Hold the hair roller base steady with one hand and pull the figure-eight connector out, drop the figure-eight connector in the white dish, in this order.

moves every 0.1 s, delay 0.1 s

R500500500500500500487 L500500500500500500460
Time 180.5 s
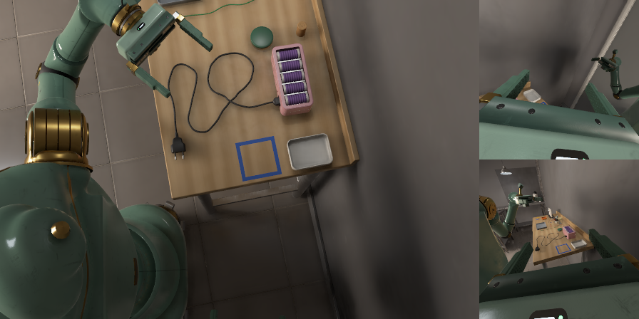C579 R505748228509506599599487492110e460801157 L480739338577506436436497423110e398794355

R502497511499499500500 L504498501501497504460
R507494527498498501500 L511495502503493509460
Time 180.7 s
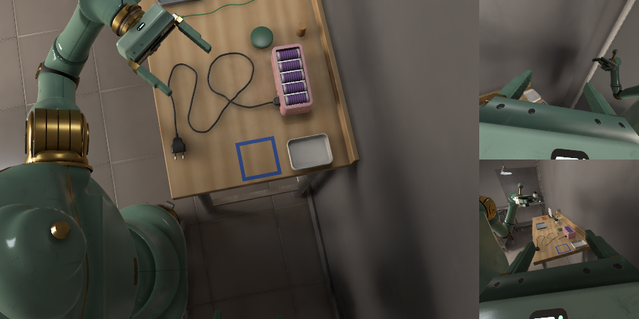C579 R506748229509507599599487492097e460801157 L480739338577507436437496423086e399794355

R511492539497497501500 L515493503504491513460
R513490544497497501500 L516493504504490514469
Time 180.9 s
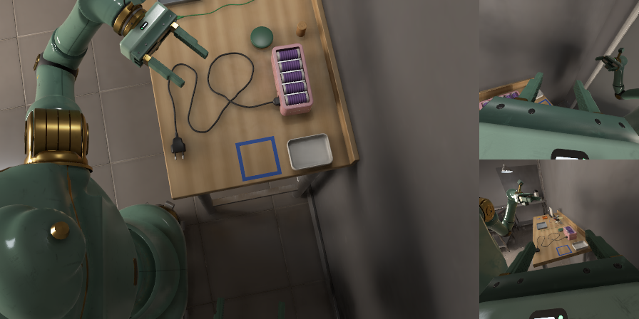C579 R508746239506509599599488495097e468799162 L484738338580518443443492418032e399787362

R513490546497497502500e533486530 L516493504504489513500
R512490546497498502500e530485533 L515493503504489513500
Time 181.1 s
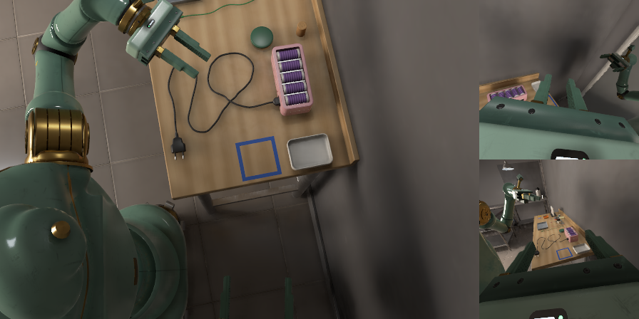C579 R511744246504510599599489497097e472797164 L487737339581526448449490415030e400783365

R512489546497498501500e528482532 L514492503504489513500
R513490545497497501500e525480532 L514492503504490513500
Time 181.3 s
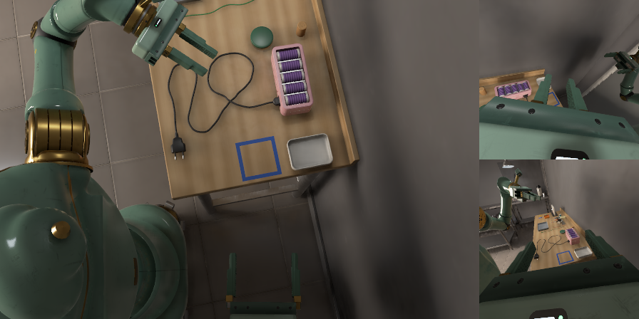C579 R513742256501513599600490500097e479794172 L490735340582536456457487411030e401775371

R513490545496497501500e523478533 L514492503504490513500
R512490545496498501500 L514492503504490513500
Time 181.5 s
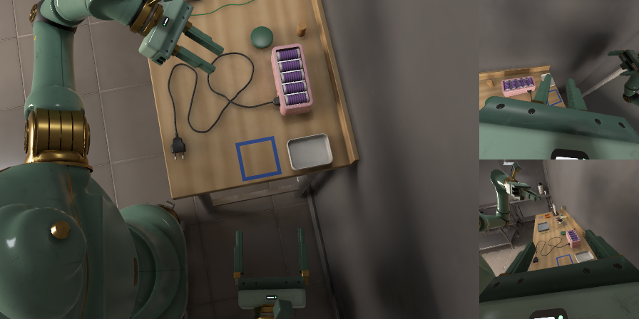C579 R517739269498516599600492504097e487787182 L494733341580548465468486406030e406761379

R512490546497498501500 L513492503504490514500
R513490546497498501500 L513492503504490514500
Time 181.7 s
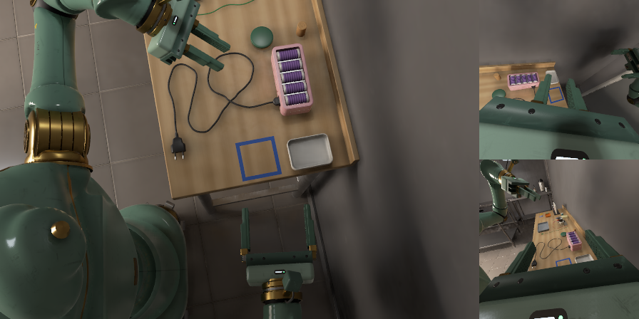C579 R520737279495518598600493506097e491781190 L497732341577557472476486404030e410751382

R514490545497498501500 L513493503505490513500
R513489545497497501500 L513492503505490513500
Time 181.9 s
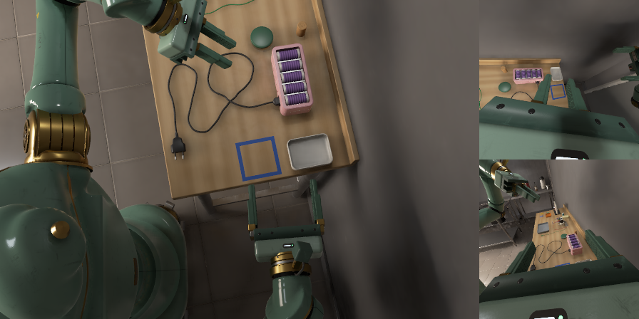C579 R523735289493520598599494508097e494775197 L500730342572566480485487402030e415741384

R513489545497497502500e507469537 L512492502504490514500
R513489545497498501500 L512492502504490514500
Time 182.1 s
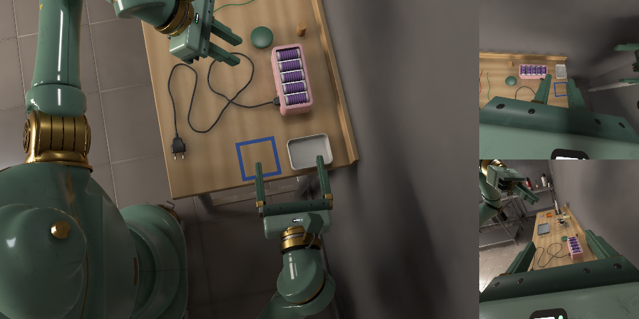C579 R525733297490522597599495511097e496771200 L502729343568572486492489401030e418737384

R513490544497498501500 L512492502504490513500
R513490544497498501500e504451529 L511491502504490513500
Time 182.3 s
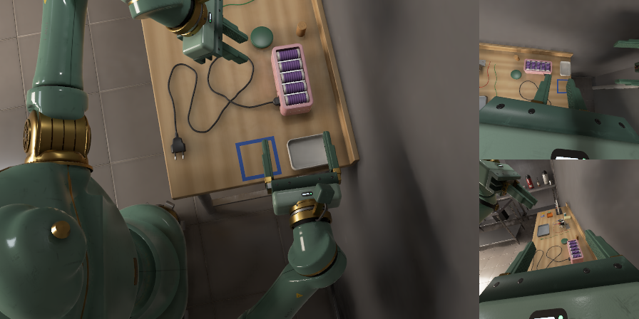C579 R528731309487525596599498514097e497759213 L506727344558581495503492400030e426723383

R513490542497498501500e500445526 L511491502504490513500
R513490536498499501500e494444530 L511491502505491513500
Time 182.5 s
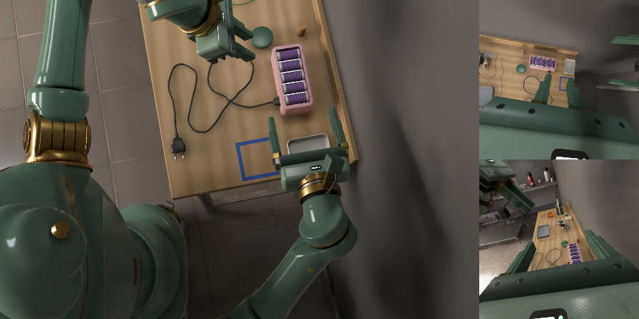C579 R531729319484527595599499517097e497746219 L508725345550587502511496401030e431715381

R510493524e492458524 L508493501503493510500
R505496510500501500500e494481511
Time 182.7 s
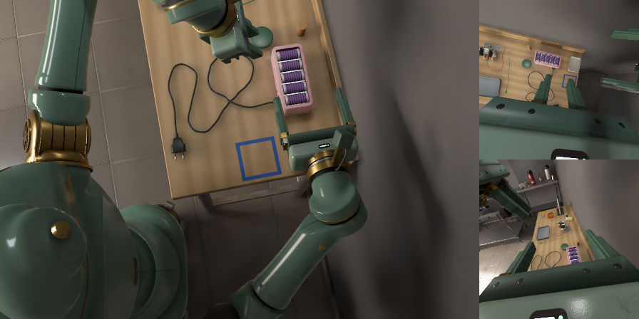C579 R532727324482527595598500518097e496740222 L510724345543590506516499401030e434711379

hold
hold
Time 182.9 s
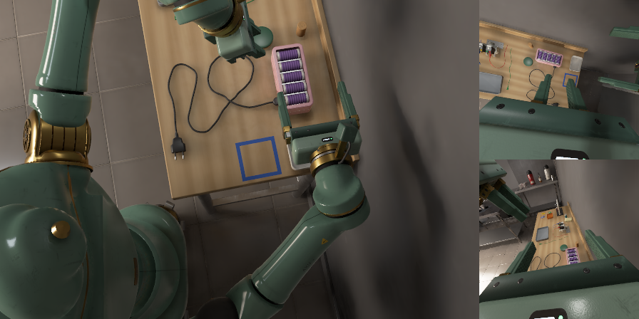C579 R533727326483527595598500518097e494735225 L510724345541591507518499402030e435708378

hold
hold
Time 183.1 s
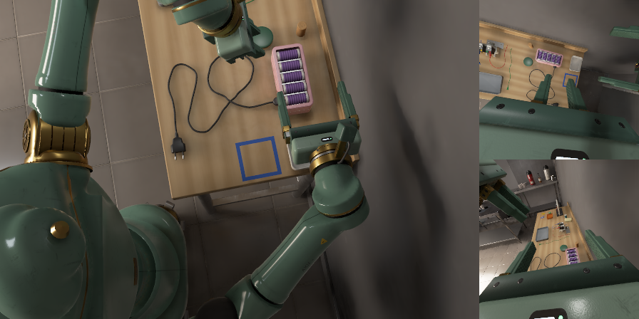C579 R533727326483527595598500517097e494735225 L510724345542591507518500402030e435709378

L500500499501500500500
R500502500e502502499 L500502499e500501499
R500507500e504507497 L500506500e498502499
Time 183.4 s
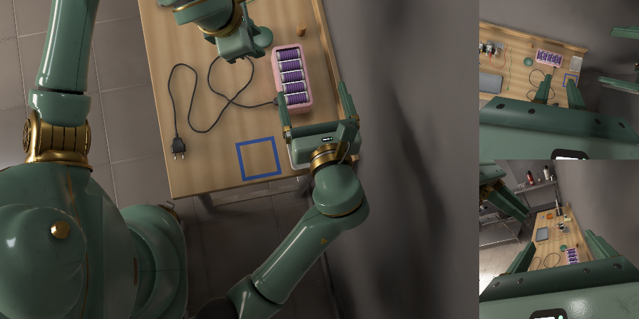C579 R533727326483527595598500517097e495736225 L511724345542591508518500402030e435709377

R501511499e506513496 L501510500e497505499
R500514499e507517496 L500513500e497508499
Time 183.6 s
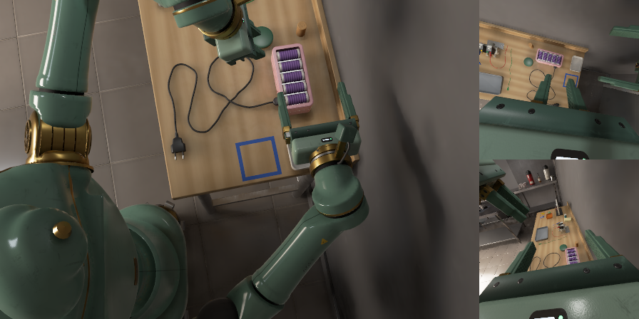C579 R533729326483527595598500517097e496738224 L511726345542591508518500402030e435710377

R500518500e508521495 L500517500e498513500
R501521500e509524494 L500521499e498516500
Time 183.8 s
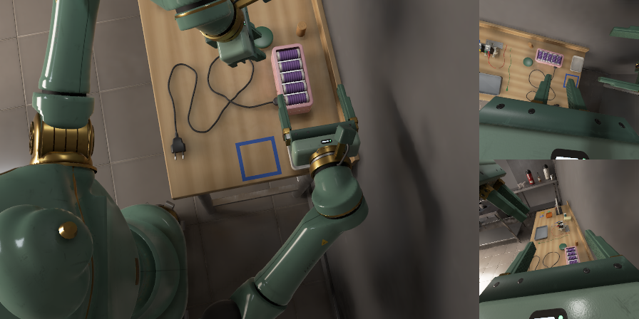C579 R534733326483527595598500517097e498743223 L511730345542591508518500402030e434712377

R501525500e510527494 L500525500500500501500e499518501
R500522499e510526494 L500522500e500518501
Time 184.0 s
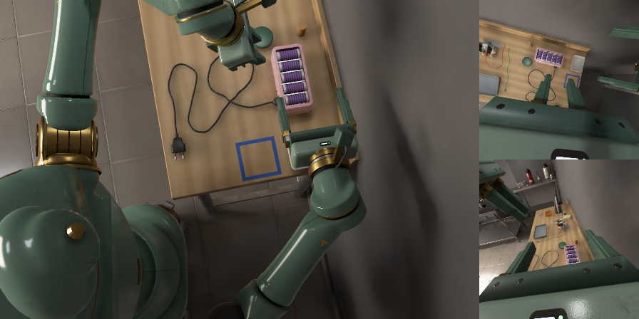C579 R534738326483527595599500517097e500749222 L511735345541591508518500402030e434716378

R499518499500500501500e509523495 L500518500e501517501
R499516500e509521496 L499516499e501517500
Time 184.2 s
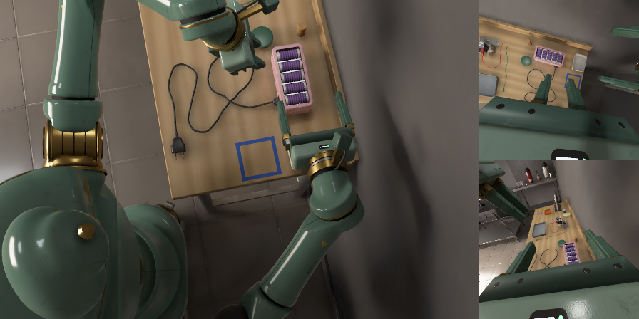C579 R534743326483527595599500517097e502754220 L511740345541591508517500402030e434720378

R500519500e510523496 L500519499e501520501
R501519500e510524496 L500519500e502521501
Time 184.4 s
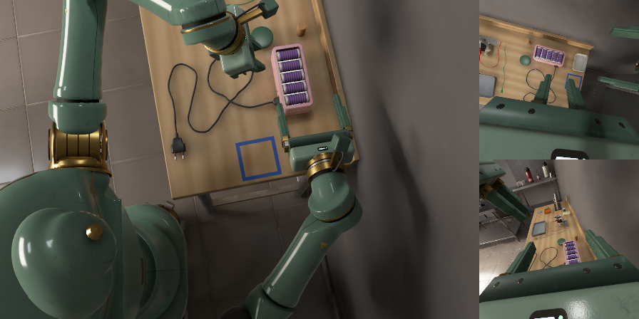C579 R534746326483527595599501517097e503757220 L511743345541591507517500402030e434722378

R500520500e510524496 L500519500e502521501
R499521500e510525495 L500521500e502521501
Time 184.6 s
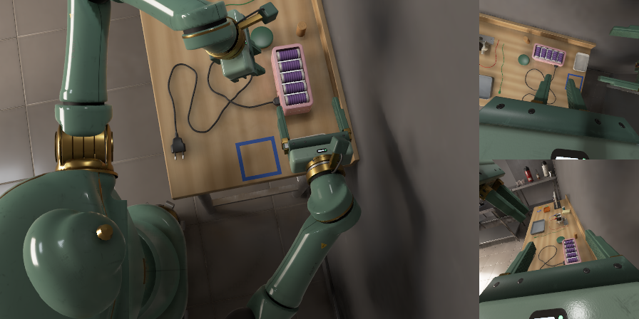C579 R534752326483527595599501517097e506765218 L512748345541591507517500402030e435729378

R499519499e510524496 L500520500e502521501
R500518499e510523496 L500518500e503521501
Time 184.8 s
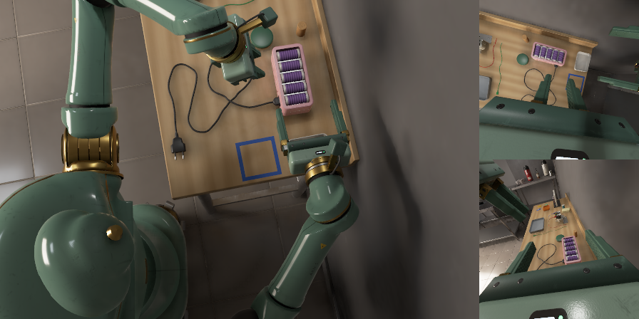C579 R534756326483527595599501517097e508770217 L512753345541591507517500402030e435734379

R500520500e510523496 L499520499e503522501
R500520500e510523496 L499520499e503522501
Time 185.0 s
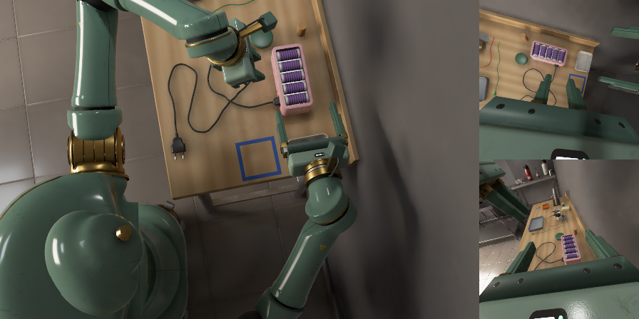C579 R534761326483528595599501517097e511775217 L512757345541591507517500402030e436739379

R500519500e510523496 L499519500e503522501
R499518500e510522496 L499518500e504522501
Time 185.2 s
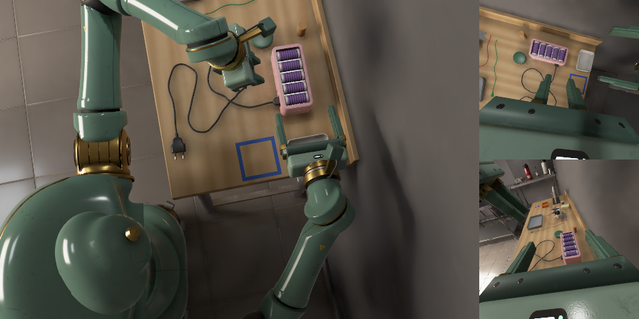C579 R534765326483527595599501517097e513780216 L512762345541591507517500402030e436744379

R499520500e510523496 L500520500e504523501
R499520500e511524496 L500520500e504523501
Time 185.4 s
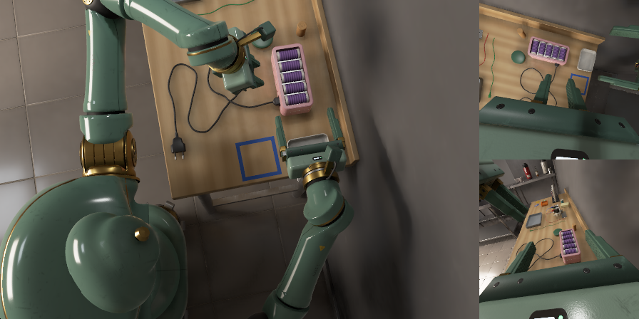C579 R534769326483528595599501517097e515785215 L512766345541591507517500402030e437749380

R500521500e511524496 L499521499e504524501
R500520499e511523496 L499520499e505524501
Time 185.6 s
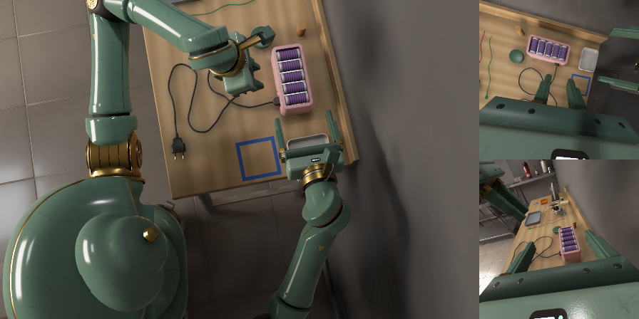C579 R534773326483527595599501517097e517788215 L512770345541591507517500402030e438752380

R499519499e511523497 L499519500e505523501
R499520500e511523497 L499520500e505524501
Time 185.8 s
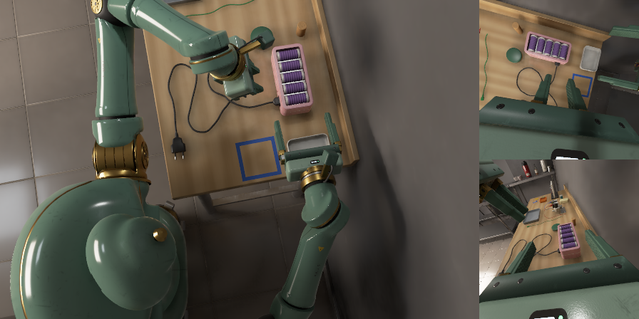C579 R535778326483528595599501517097e519793214 L512774345541591507517500402030e438757380

R499520500e511522497 L500520500e505524501
R499519500e511522497 L499519500e505524501
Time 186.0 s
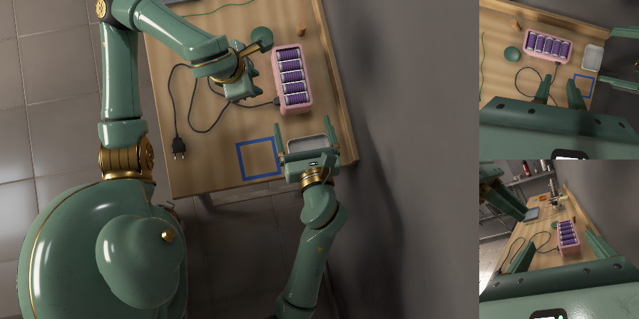C579 R534782326483528595599501517097e521798213 L512779345541591507517500402030e439763381

R499519500e511522497 L499520499e505525501
R499522500e511523497 L499522499e505526502
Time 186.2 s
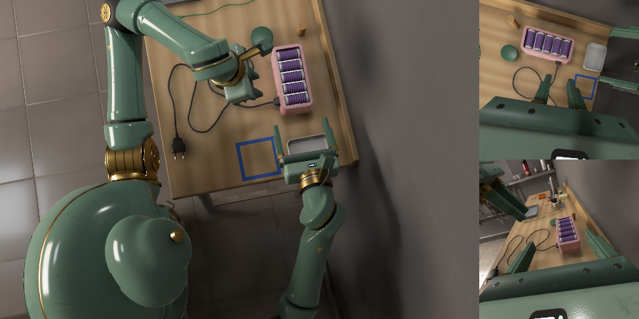C579 R534788326483528595599501517097e525805212 L512784345541591507517500402030e441771381

R499521500e511522497 L499521500e504525502
R498518500e511520497 L498519500e504524501
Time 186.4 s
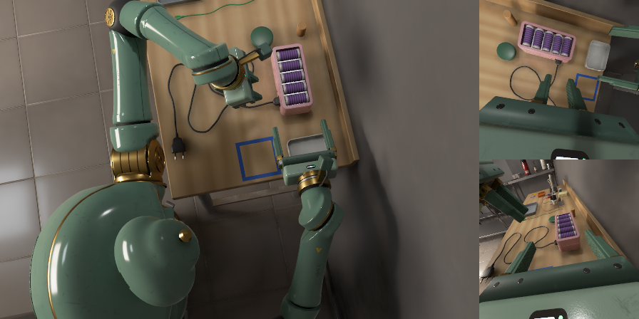C579 R534793326483528595599501517097e528810212 L512789345541591507517500402030e442777382

R498518499e511521497 L498519500e505525501
R499518499e511520497 L499519500e504524501
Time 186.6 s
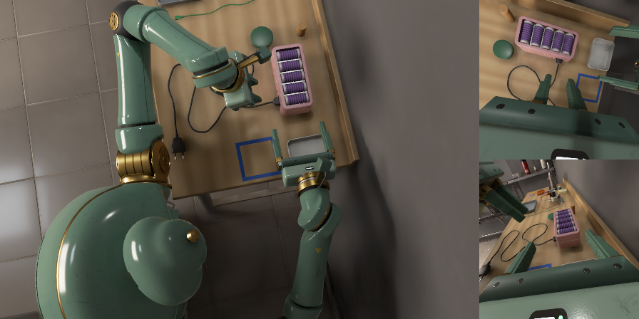C579 R534797326483528595598501517097e530815211 L511793345541591507517500402030e443783382

R499516500e511518498 L498516500500500500500e503521500
R498512500e511515499 L497512499e501517499
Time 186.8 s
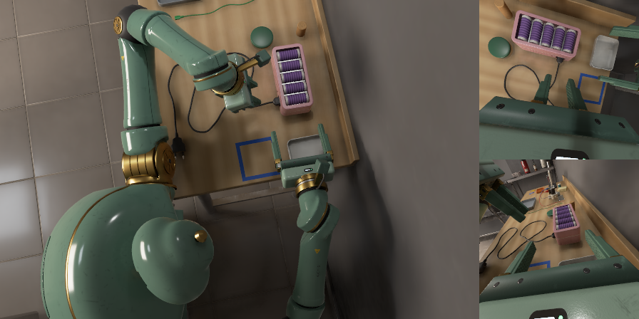C579 R534801326483528595598501517097e532818211 L511798345541591507517500402030e443787382

R501501501500500500500 L500501501
hold
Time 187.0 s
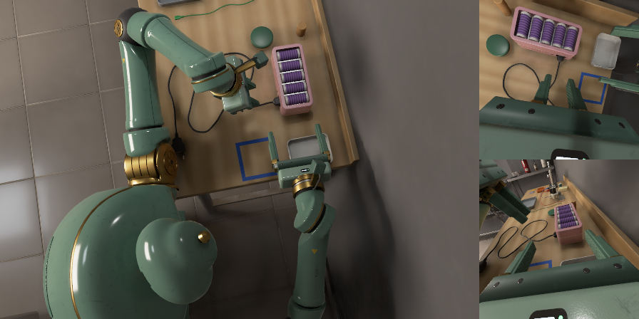C579 R532798326484528595598499517097e532817210 L511798345541591507517500402030e444787382

R504507500 L501501500
hold
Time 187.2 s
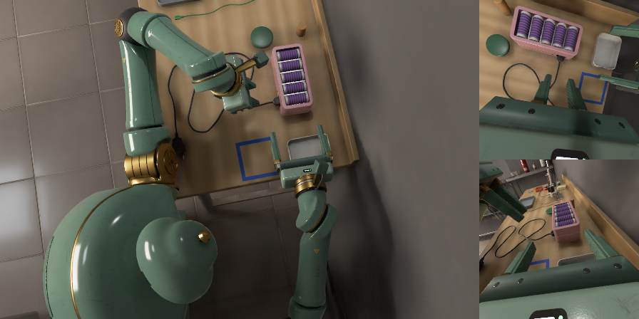C579 R534801326483528595599501517097e532818210 L511798345541591507517500401030e444787382

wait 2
L501501500
R501501499e497500500 Le500499501
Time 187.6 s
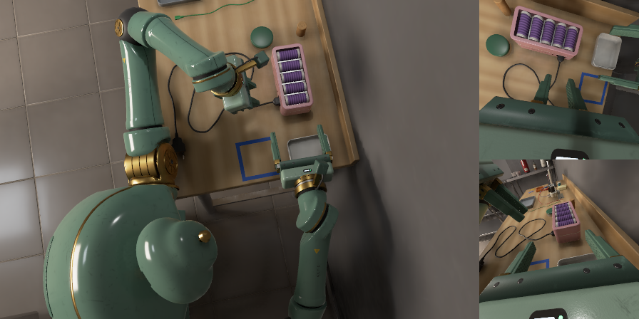C579 R534801326483528595598501517097e532818210 L511798345541591507517500402030e444787382

Re493498499 Le499496502
Re491494499 Le498494503
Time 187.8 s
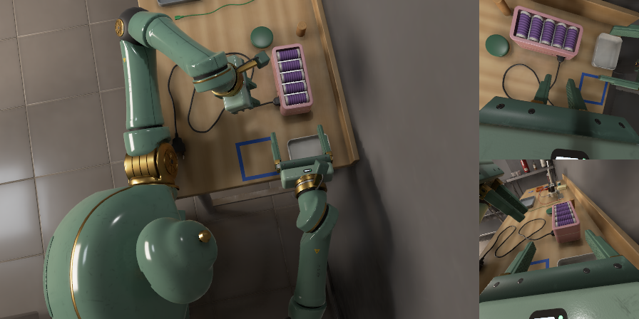C579 R535802326483528595599501517097e531817210 L512798345541591507517500402030e443786383

R498500500e491493499 L499500500e498494503
Re493494499 L500500500e498495502
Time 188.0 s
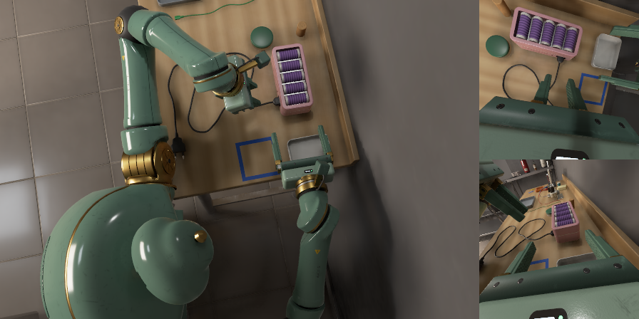C579 R534801326483528595598501517097e529816210 L511798345541591507517500402030e443785383

R500500499e495496499 Le498496502
Re497498500
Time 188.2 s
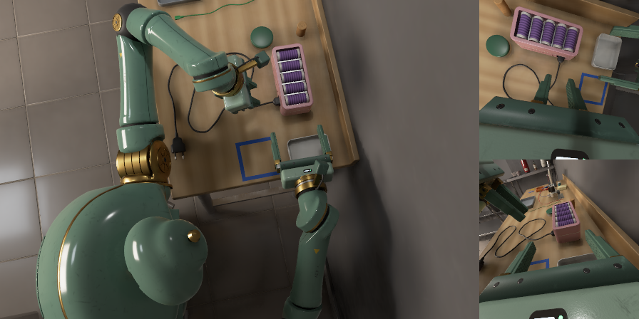C579 R534802326483528595599501517097e528815210 L511798345541591507517500402030e442784384

R499499500
hold
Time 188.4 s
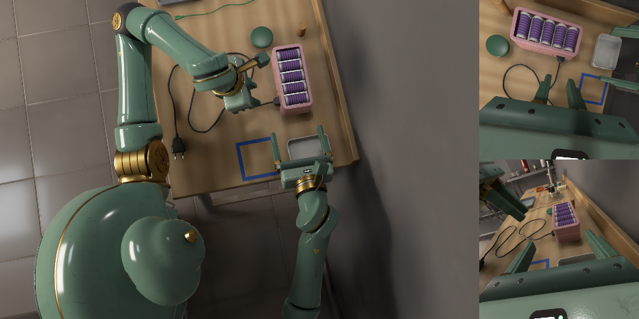C579 R534801326483528595599501517097e528815210 L511798345541591507517500401030e442784384

hold
R499499500
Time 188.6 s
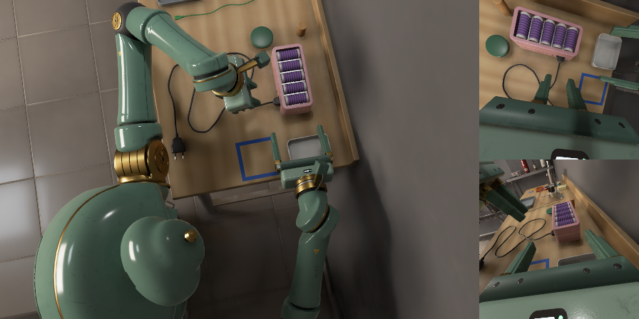C579 R534802326483528595599501517097e527815210 L511798345541591507517500401030e442784384

hold
R503501510502500500500 L501502500
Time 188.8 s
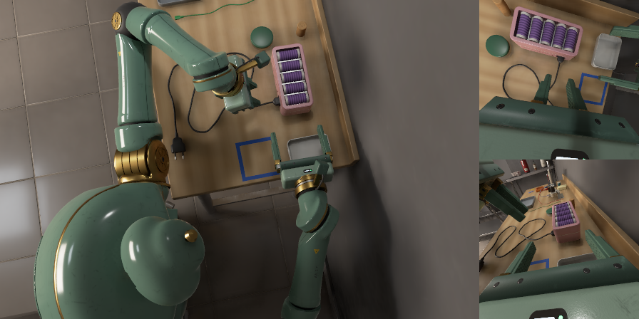C579 R534801326483528595599501517097e528815210 L511798345541591507517500401030e442784384

R507504524505500500500 L504505501
R505506534505501500500 L505508502500501499500
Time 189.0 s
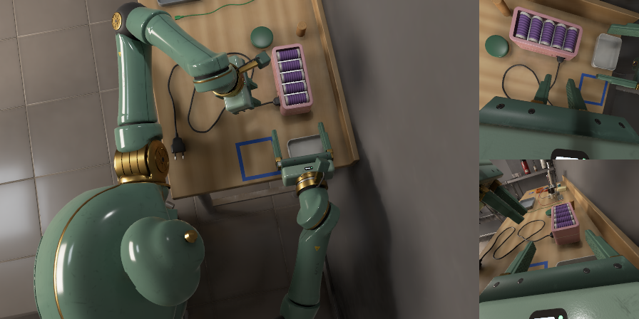C579 R535802329483526595598501517097e527815211 L512799345541591507517500401030e442784384

R500508537504501500500 L506508501
R498507531 L506508501
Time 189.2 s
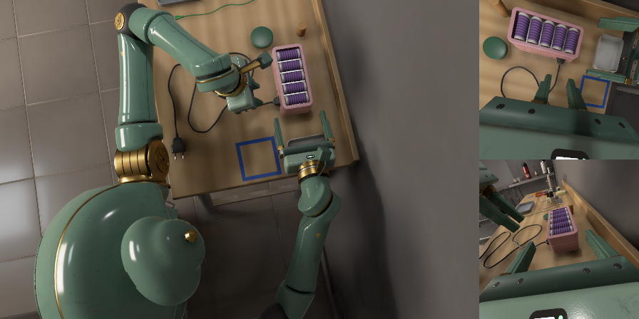C579 R536804339483521596599501517097e522816222 L513801346542591507516500401030e443786384

R498505521 L506507501500501500500
R498503513e495494511 L505506501
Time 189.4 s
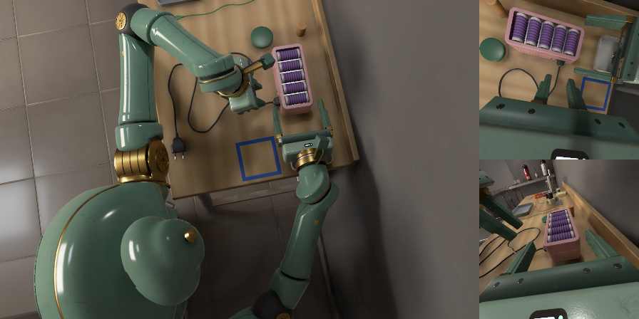C579 R535805343483521596599501517097e521816225 L515803346542591507516500401030e444787384

R498502508e499491504 L504506501
R499501504e501493501 L503504500500501499500
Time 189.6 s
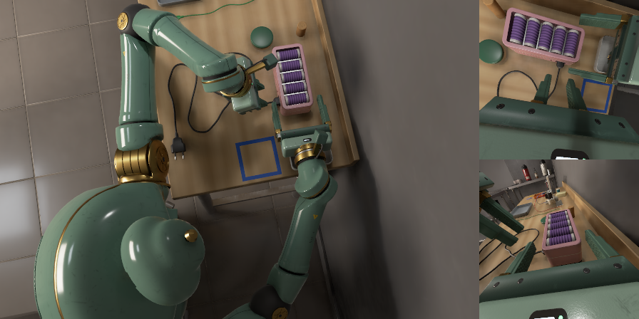C579 R535806346484521596599501517097e519813228 L516804346542591506515500401030e445788385

hold
hold
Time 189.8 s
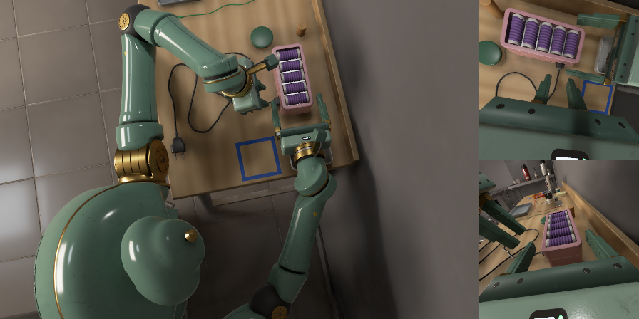C579 R535806347484521596599501516097e519813228 L516805346542590506515500401030e445789385

R500499499500500499460
R499499500500500499460 L499499500
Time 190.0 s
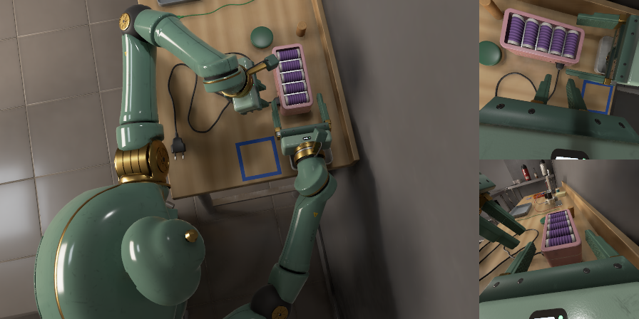C579 R535806346484521596599500516097e519813228 L516805346542590506515500401030e445789385

R499499500500500500460
R498500500500500500490
